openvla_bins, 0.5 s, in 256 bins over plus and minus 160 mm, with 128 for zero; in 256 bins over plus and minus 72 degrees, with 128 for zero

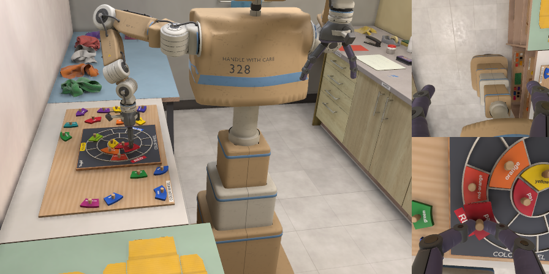R -297 25 1604, -3 87 49, -22 -48 85, 6, tips 0 -13 145, 0 10 146. L 342 -173 1122, -3 87 49, -98 6 -16, 126, tips 0 75 146, 0 -74 147. Base. Camera 897, 3 -87 -49

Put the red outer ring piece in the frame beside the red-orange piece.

135 140 135 128 122 125 0 128 128 128 128 128 128 128 128 128 128 128 128 255 128 128 128 128 128 128 128 128 128
